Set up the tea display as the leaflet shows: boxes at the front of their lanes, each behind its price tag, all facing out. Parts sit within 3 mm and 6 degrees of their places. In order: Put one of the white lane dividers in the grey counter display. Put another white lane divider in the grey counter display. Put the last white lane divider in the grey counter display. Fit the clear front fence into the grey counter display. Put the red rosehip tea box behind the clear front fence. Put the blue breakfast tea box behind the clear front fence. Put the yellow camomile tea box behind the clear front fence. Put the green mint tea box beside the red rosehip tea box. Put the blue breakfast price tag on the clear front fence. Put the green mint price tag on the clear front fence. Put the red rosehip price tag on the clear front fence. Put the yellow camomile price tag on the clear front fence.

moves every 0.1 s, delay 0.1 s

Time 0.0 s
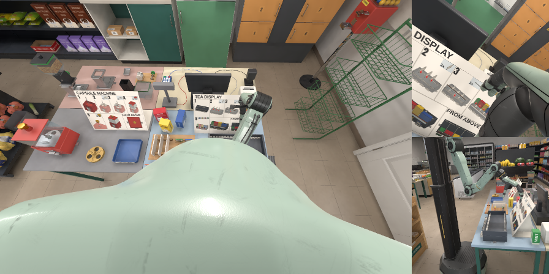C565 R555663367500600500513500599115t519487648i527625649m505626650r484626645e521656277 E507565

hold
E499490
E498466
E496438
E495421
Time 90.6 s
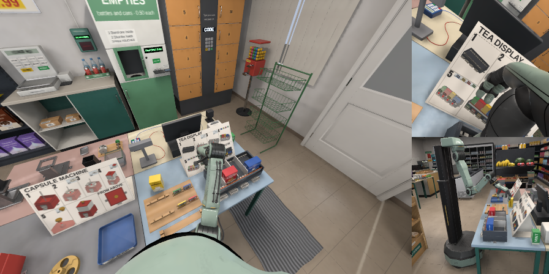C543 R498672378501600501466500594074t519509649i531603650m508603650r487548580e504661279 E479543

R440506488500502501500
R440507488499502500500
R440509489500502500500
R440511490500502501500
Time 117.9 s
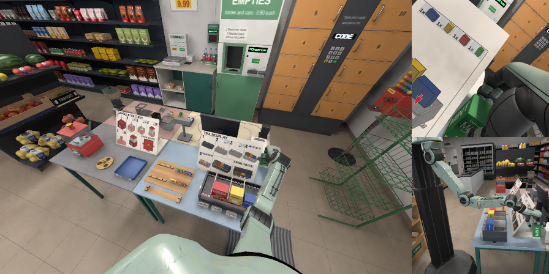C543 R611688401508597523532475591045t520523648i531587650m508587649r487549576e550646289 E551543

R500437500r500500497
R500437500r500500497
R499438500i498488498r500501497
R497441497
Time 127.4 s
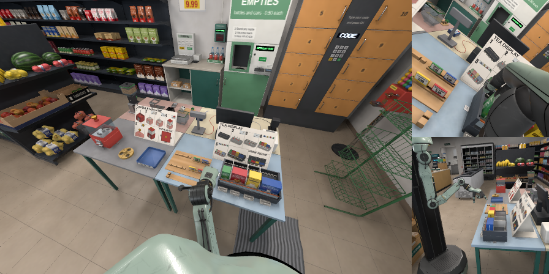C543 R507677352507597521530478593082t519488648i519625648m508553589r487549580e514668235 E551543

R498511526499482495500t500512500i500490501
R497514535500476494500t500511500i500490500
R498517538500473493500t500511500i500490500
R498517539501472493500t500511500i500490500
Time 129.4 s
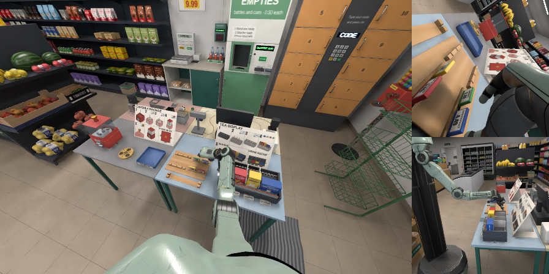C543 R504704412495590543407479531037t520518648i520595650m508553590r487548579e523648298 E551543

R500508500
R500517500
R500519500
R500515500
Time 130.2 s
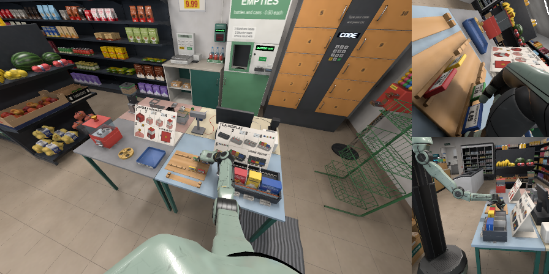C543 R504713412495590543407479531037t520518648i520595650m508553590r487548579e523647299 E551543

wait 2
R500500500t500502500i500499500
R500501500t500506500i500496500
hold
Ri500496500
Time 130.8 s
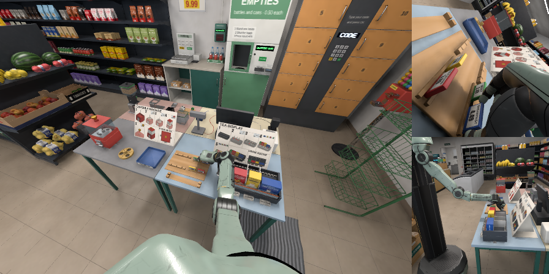C543 R503713412495590543407479531033t520521648i520593650m508553590r487548579e523647300 E551543

Rt500499500i499500500
Rt500503500i500496500m500500499r500500499
Rt501507499i501492499m500500496r500500496
R500497500t501510499i501490499
R501492499m500500496r500500496
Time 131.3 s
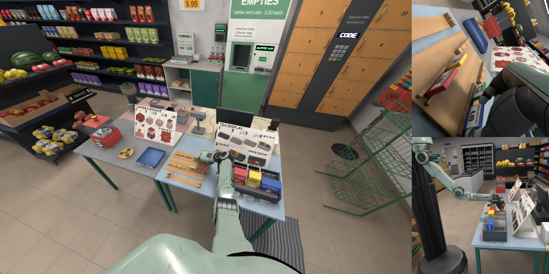C543 R503713412495590543407479531031t519522649i520591650m508553588r487549578e523647300 E551543

R504483495t500511499i501491499m500500496r500500497
R508474489i501490499r500500497
R513466483m500500496r500500497
R517463478m501500496r500501497
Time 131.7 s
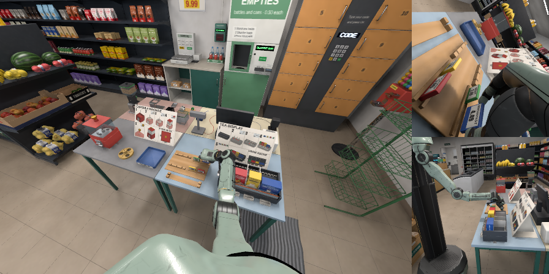C543 R505706410495590544407479532029t520523649i520590650m508553583r487549573e524649296 E551543

R521460474
R525457470m500500497r500501497
R528456467m500500497
R529458465
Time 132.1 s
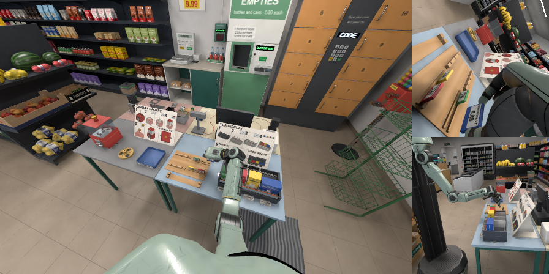C543 R514688399495590544407479532029t519523649i520590650m508553579r487550570e526655286 E551543

R532461463m500501498r499502499
R534465462
R537470461
R540475460
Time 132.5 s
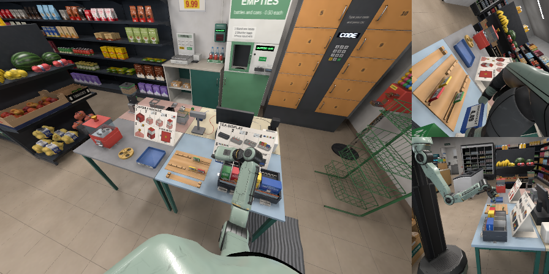C543 R528671382495589544407479532030t519523649i520590650m508554576r486551568e530658279 E551543

R543482460
R546491460
R547501461
R548510463
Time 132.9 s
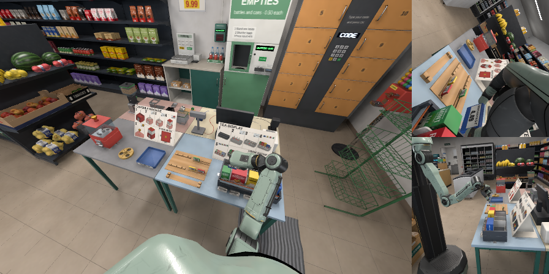C543 R546663365495589544407479532030t519523649i520590650m508554576r486552568e537659273 E551543

R549519467
R548527470
R546534473
R543539476
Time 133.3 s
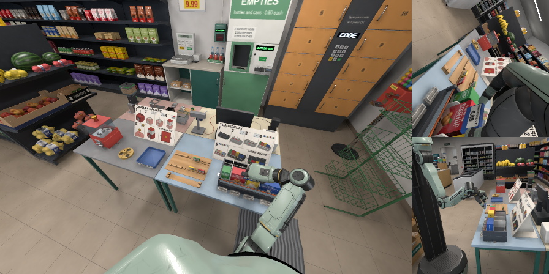C543 R567670350494589544407479531030t519523649i520590650m508554576r486552568e543659266 E551543

R541543479
R539546481
R536547483
R532546486
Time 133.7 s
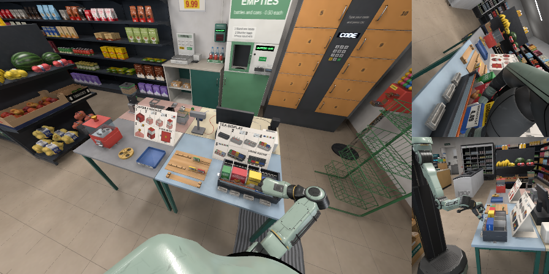C543 R585689340494590544407478531030t519523649i520590650m508554576r486552568e549659262 E551543

R523538489
R514525493
R506513497
R502504499
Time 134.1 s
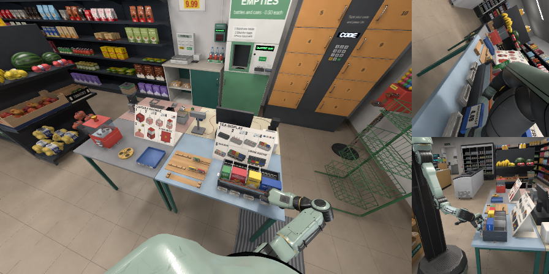C543 R594705335494590544407478531030t519523649i520590650m508554576r486552568e554656262 E551543

R501501500
hold
hold
R501501501498500499500
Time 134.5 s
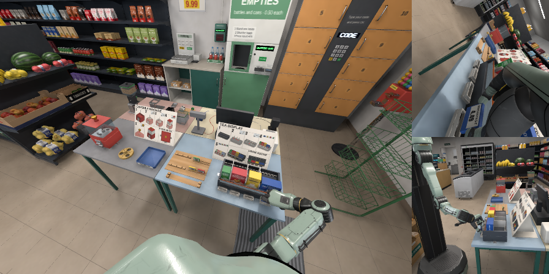C543 R595706335495590544407479531030t519523649i520590650m508554576r486552568e555656262 E551543

R502504502496500498500
R502505502
R501504501
R500504500499500500500
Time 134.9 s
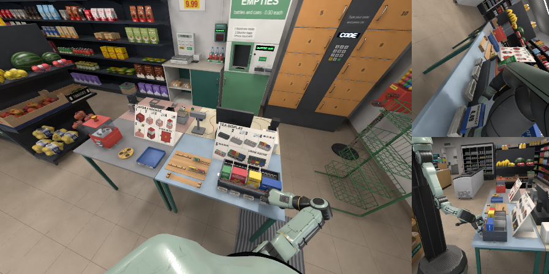C543 R596708335496591540407482532030t519523649i520590650m508554576r486552568e555656263 E551543

R500505500
R500506500
R500506500
R500506500
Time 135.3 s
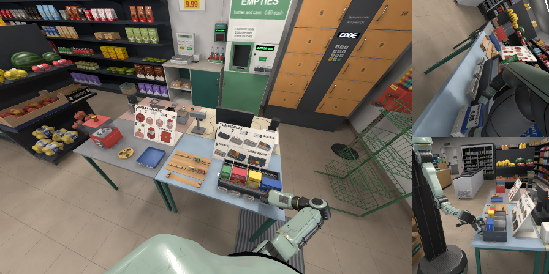C543 R596710335496592540407482532030t519523649i520590650m508554576r486552568e556655263 E551543

R500504500
R500502500
hold
hold
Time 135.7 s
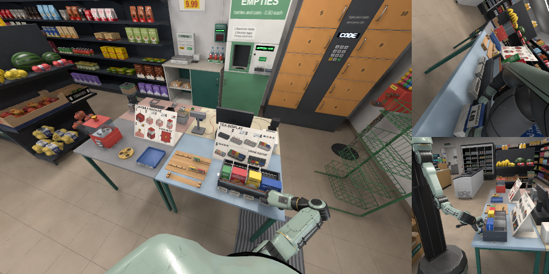C543 R596711335496592540407482532030t519523649i520590650m508554576r486552568e556655263 E551543

R501501500t500507499i501493499
R502500499t500502500i500498500
Rt500499500i500501500
hold
Rt500498500
Rt500498500i500499500
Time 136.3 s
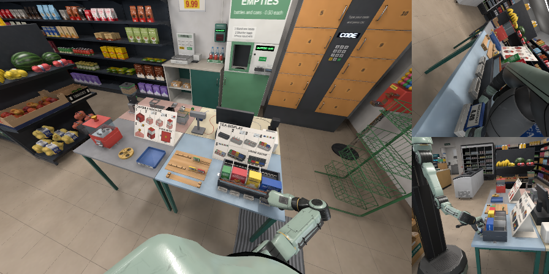C543 R597711335496592540407482532032t519523649i519594650m508554576r486552568e556655263 E551543

Rt500497500i501500500
R500496500t500494500i500504500m500499502r500499502
R500491500t500491500i500509500m500499507r500498506
R498484501t500492500m500498509r501497508
R494478503i500504500m500499509r501498508
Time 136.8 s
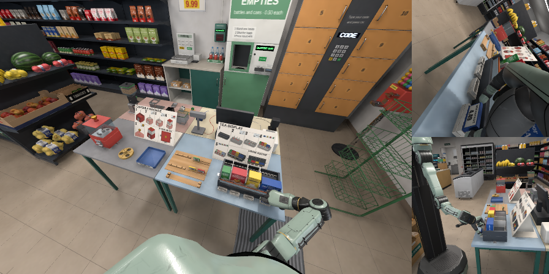C543 R597709335496592540407482532040t519517649i519598650m508553578r486551570e556655263 E551543

R485471507501500499500i500499500m500500506
R475466511m500501504r500500503
R465464515502500499500i500499500r500500502
R458464518502500498500m500500502
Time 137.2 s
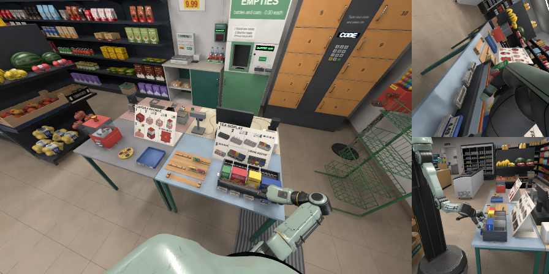C543 R591697338498592540407483532046t519512649i519601650m508552588r487549578e551658263 E551543

R456466520502500498500
R454468522502500498500
R453472524502500498500
R452475526503500498500
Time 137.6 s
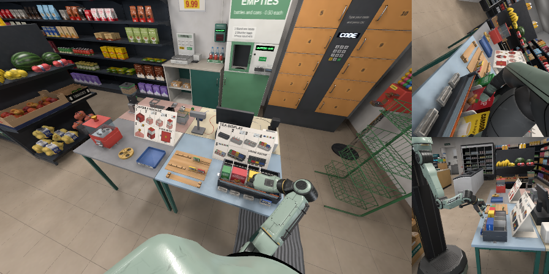C543 R572682346502591542406487533046t519512649i519601650m508552590r487548579e541661263 E551543

R451480528503500498500
R450484529503500498500
R450490532503500498500
R451495534503499498500
